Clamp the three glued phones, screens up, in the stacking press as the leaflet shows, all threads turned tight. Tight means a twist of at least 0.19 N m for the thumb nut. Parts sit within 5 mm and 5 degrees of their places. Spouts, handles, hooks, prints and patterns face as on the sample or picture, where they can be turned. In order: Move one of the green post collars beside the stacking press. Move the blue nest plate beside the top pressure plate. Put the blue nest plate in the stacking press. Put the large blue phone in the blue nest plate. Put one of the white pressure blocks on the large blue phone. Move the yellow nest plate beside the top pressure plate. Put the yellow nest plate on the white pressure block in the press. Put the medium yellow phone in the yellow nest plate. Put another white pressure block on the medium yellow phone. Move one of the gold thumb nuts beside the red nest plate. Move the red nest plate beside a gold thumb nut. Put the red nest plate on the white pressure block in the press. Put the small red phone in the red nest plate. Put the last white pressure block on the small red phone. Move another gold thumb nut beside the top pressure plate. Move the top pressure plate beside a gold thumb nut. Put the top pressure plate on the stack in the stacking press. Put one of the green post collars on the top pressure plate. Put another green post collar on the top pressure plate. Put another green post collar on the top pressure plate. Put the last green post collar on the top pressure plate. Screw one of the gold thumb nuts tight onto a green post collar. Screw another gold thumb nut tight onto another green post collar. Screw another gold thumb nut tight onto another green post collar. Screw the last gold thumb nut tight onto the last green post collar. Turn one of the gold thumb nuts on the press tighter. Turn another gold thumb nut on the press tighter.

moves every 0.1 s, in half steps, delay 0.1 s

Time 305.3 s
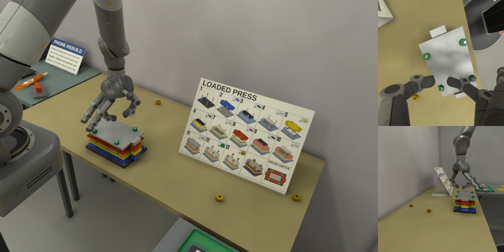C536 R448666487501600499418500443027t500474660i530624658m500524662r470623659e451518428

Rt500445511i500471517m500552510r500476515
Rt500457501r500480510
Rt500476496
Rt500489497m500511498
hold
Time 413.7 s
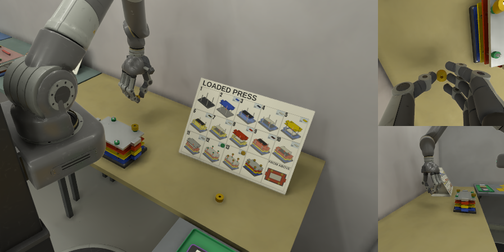C536 R455666530498600493430494429022t500478676i530518677m500523679r470517677e458524466

R464474436495466504500t500508497i500499500r500498499
R465474439496466502500t500510496i500498499m500488496r500497499
R466476437496466502500t500512496i500497499m500487496r500497499
R463476438495466504500
R465478439495468504500
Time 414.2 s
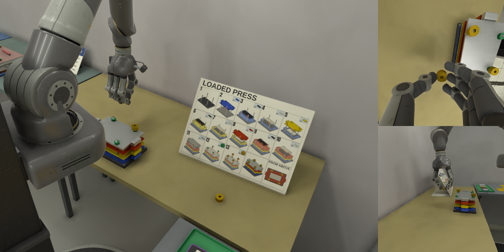C536 R445659512499599490457491410021t500479675i530515676m500524679r470515676e455514455

R468484444497470505500t500510497
R475498456497476505500t500508497m500487496
R481512467496482502500t500507498i500501501m500488496
R491518482496490502500t500506498r500501500
R496518492t500505498m500489496
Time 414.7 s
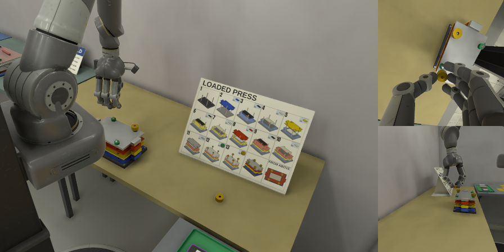C536 R438658500499599487480487403022t500480676i530515676m500525679r470514676e454511452

R500512497i500501500r500502500
R500504500500500500500t500504499i500501500m500490497r500502501
Rt500506498m500488496r500501500
Rt500508498i500499500r500499500
Rt500508497i500499500m500488496
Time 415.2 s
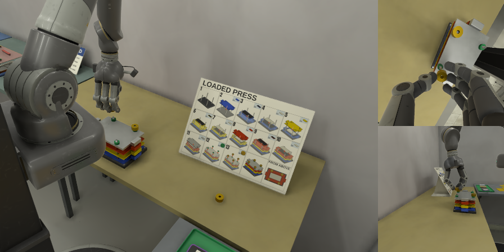C536 R438661499499599486480486403022t500479676i530516677m500524679r470516677e455512453

hold
R500500500
R501504498504500501500t500507498m500489497
R503510495508500499500t500506498i500501500r500501500
R506516492511500498500
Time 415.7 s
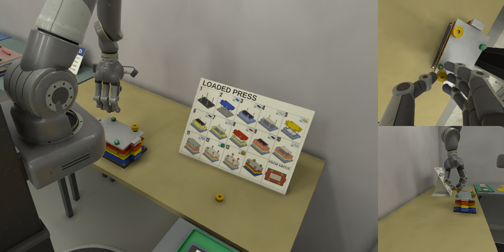C536 R438661499498599489480488403022t500479676i530515677m500524679r470515676e454512452

R506522495513500499500
R505524496m500488496
R502522497503500500500
R500516500t500507498
R498510499i500499500m500487496r500499500
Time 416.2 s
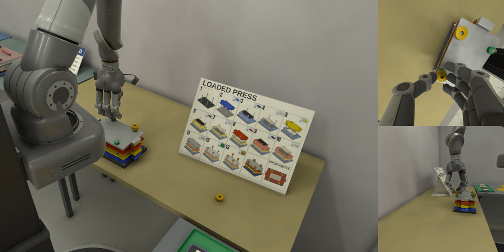C536 R439667498499600495480495402022t500479676i530516677m500524679r470516676e454512454

R500504500
hold
Rm500489497
hold
Rt500505498i500501500m500490497r500501500
hold
R500502500t500504499i500502500m500490497r500502501
R500504500m500489497
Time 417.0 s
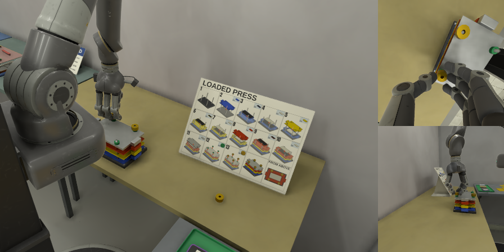C536 R439668498500600495480495402022t500479676i530516677m500524679r470516677e454513455

R500504500t500505498i500501500m500488496r500500501
Rt500506498i500499500r500499500
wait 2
R502504501500518500500m500489497
R503504500500540500500
R503502500500562500500
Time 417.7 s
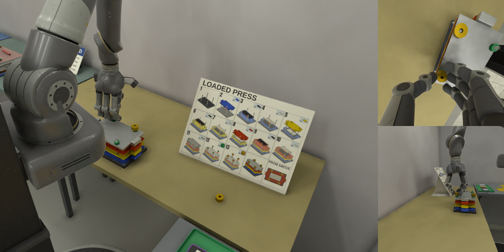C536 R439669498499600496466496406022t500479676i530516677m500524679r470516677e453513455

R503502500500580500500
R504504498500594500500e474494502
R504504498502602501500
R502502497502606501500
R502502497500606500500
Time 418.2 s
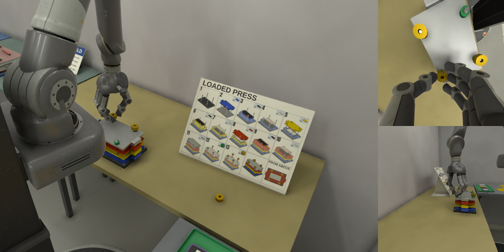C536 R440669498496600499406495466022t500479676i530516677m500524679r470516677e447511455

R502504497500606500500
R502504497500608500500e459494506
R502502497500606500500
R500502497500606500500
R500504497500606500500
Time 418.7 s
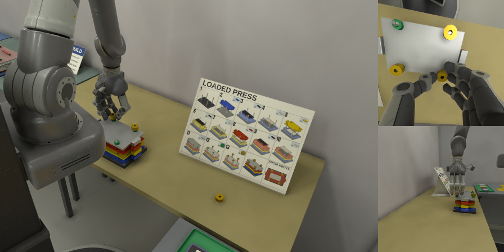C536 R440669497496600503421495560022t500479676i530516677m500524679r470516677e437509455

R500502497500606500500
R500502497500606500500
R498504499500606500500t500505499
R498502499500606500500
R498502499500608500500m500488496e438508508
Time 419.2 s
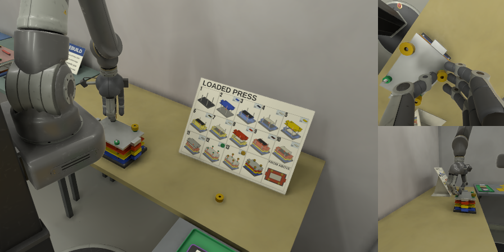C536 R439669497500600505508495600022t500479676i530516677m500524679r470516677e425509456

R498504499500608500500i500501500m500489497
R499504502500606500500t500505498m500490497
R499502502500606500500r500501499
R499502502500606500500m500489497r500501500
R499504502500606500500t500507498i500499500r500500499
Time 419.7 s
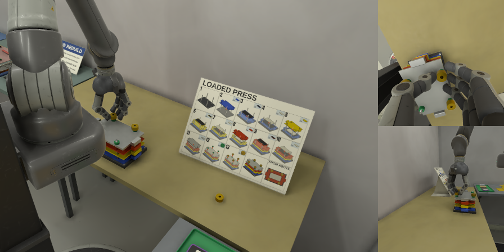C536 R438669497504600502588496547022t500478676i530517677m500523679r470516677e408512458

R500504503500606500500t500510497i500498500m500487496r500498500e427530510
R500502503500606500500t500511496i500497499r500497499
R500502503501606498500
R502502504500606500500t500510497i500499500r500499500
R503502502500606500500t500509497
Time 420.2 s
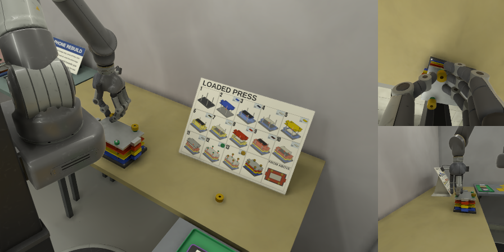C536 R438669498504600498587496451021t500479676i530514676m500523679r470514676e391521460

R503504502500606500500i500501500r500501500
R503502502500606500500t500508497i500501500m500489496r500501500
R503502502500600500500t500507498m500489497
R503502502500588500500m500488496e459542510
R504502501500570500500t500508497m500487496
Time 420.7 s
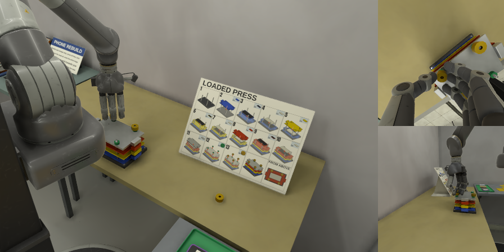C536 R439669498501600496512496401022t500479676i530515676m500524679r470515676e378531463

R504502501500550500500
R502502501500526500500
R502502501500508500500t500508498
R502502501500502500500m500486496
Ri500499500r500499500
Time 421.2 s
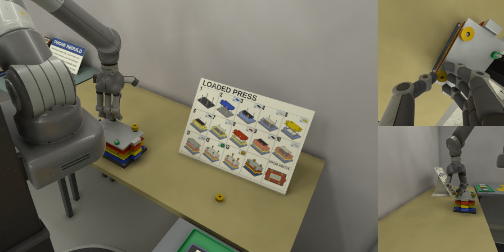C536 R439669498500600495489495401021t500479676i530515676m500524679r470515676e376534464

Rt500506498m500489497
Rt500502499i500499500m500496499r500499500
Rt500499500i500501500m500501500r500501500
Rt500497500i500503500m500502500r500503500
Rt500496500i500505500m500502500r500505500
Rt500495500i500506500m500503500r500506500
Rt500495500i500508501m500504499r500508501
Rt500496500i500507501m500501499r500507501
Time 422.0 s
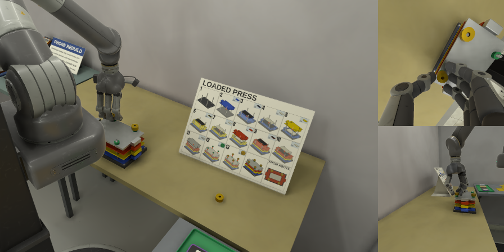C536 R439669499500600495488495401030t500475676i530520676m500528679r470519676e376535464

Ri500505501m500498499r500505501
Ri500503501r500503501
Rt500499500r500502501
hold
R501500498500498500500m500499500
R500500500500482500500
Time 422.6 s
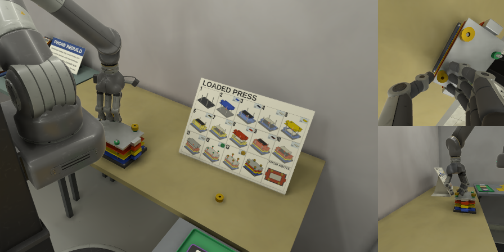C536 R439669498500600495489495401032t500472676i530526678m500527678r470526678e376535464

R498500499500462500500
R498500499500438500500
R497500498500420500500
R497498498500408500500
R497498498500400500500
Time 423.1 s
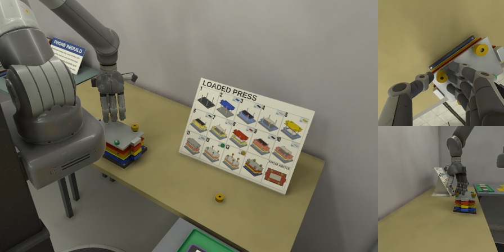C536 R438669498502600496549496413032t500471676i530526678m500527678r470526678e383527462

R498500496500396500500
R499500494499396502500
R501500496499396502500e553468493
R501500496499396502500
R502500494499396502500
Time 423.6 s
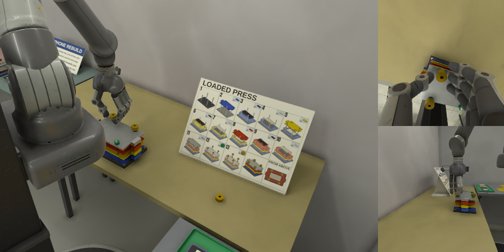C536 R438670497504600499599496485032t500471676i530526678m500527678r470526678e394519460

R505500496499396502500
R507500497497396500500
R506498499498396499500
R504498501498396499500
R507500500497396500500
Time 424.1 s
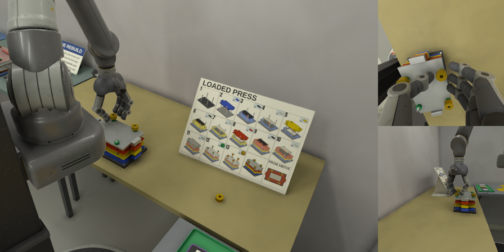C536 R440669497504600501558497581032t500471676i530526678m500527678r470526678e413512459

R506500502497398500500
R504500505498398499500e541494497
R503500507498396499500
R503500507498396499500
R501500508500396500500
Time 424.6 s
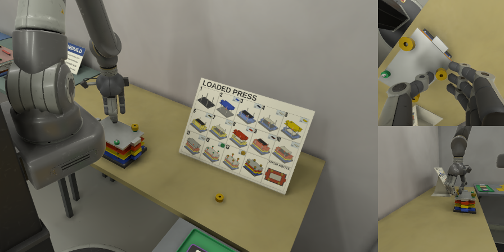C536 R441670498503600503463498593032t500471676i530526678m500527678r470526678e426510458

R497500508500396500500
R495500507501396498500
R494500505501396498500e531500497
R493500503500398497500
R492500501500398497500
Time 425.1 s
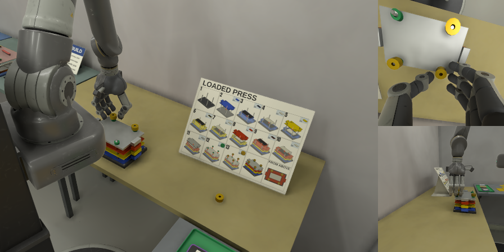C536 R439669500500600504402500519032t500471676i530526678m500527678r470526678e436510457

R490500500500396500500
R491500499502396501500
R492500497502396501500
R492500494500398500500t500504500i500496500m500496500r500496500
R493500493500404500500t500505500m500495500r500495500
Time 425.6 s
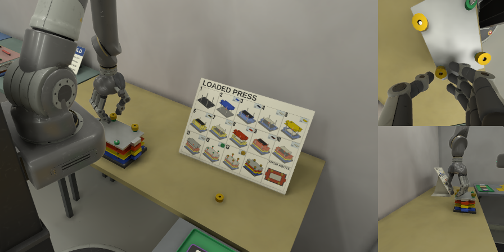C536 R437669499497600503431500428031t500472676i530526678m500526678r470525678e449511455

R496500492500414500500t500505500i500495500m500495500r500495500e531508495
R497500493500432500500t500505500i500495500m500495500r500495500
R496500495500452500500t500505500i500495500m500495500r500495500
R500500497500474500500t500501500i500495500m500495500r500495500
Rt500499500i500495500m500495500r500495500
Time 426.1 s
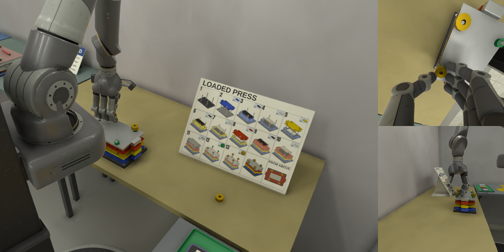C536 R436669498496600501479500402018t500478676i530519678m500519678r470518678e454513454

Ri500495500m500500499r500495500
Ri500495500m500501500r500495500
Ri500495500r500495500
R500500500i500500499r500495500
R500500500502504501500i500501500r500495500
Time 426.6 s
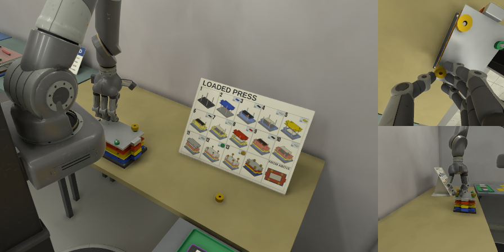C536 R436669498496600501480500402020t500476676i530514679m500519678r470510678e455513454

R500500503502518501500t500511496i500494498m500494498r500496498
R500500503500538500500t500521491i500487495m500489496r500492495
R501500506500562500500t500523490i500486495m500488495r500492495
R503500507500580500500t500520491i500488495m500489496
R507498505500594500500t500521491i500486495m500488496r500496499
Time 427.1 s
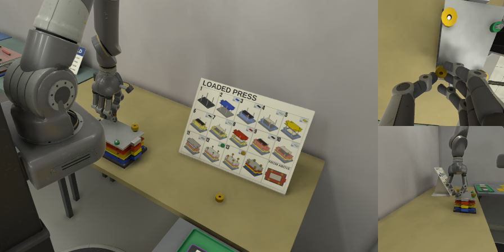C536 R436670499496600503447500415013t500481675i530513678m500517677r470501674e452512455

R508498506500602500500t500523489i500484494m500487495r500497499
R509500504500604500500t500525488i500483493m500486495r500497499
R509498501500606500500e448494508
R508498499500606500500e445494506
R509500497501606498500
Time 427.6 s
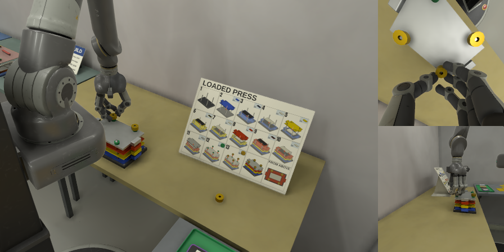C536 R439670501500600505400500505012t500481675i530513678m500517677r470497672e438510457

R508498496501606498500
R507498493500606500500
R507500493500606500500
R506498492501606498500
R504498491501606498500
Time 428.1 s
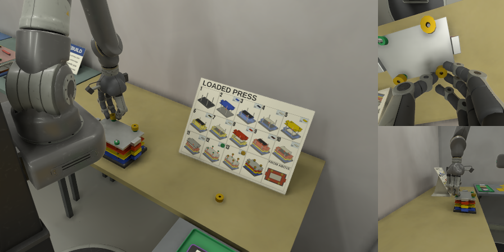C536 R442670499504600503450500587012t500482675i530513678m500517678r470497672e426511458

R501500491500606500500
R500498490500606500500e444508507
R499498492498606499500e442510506
R496500492498606499500
R495498494500606500500t500523489i500482492m500485494
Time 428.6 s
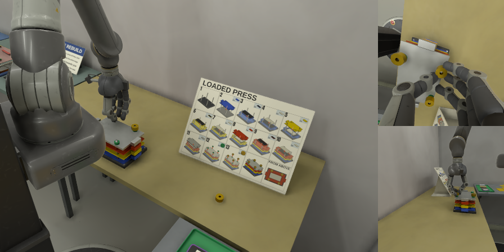C536 R442670496504600498547500588012t500482675i530513678m500517678r470497672e414513460

R493498495500606500500
R493498495500606500500e447516507
R492498497500604500500e447518507
R491498499500606500500e451520505
R492498501500606500500
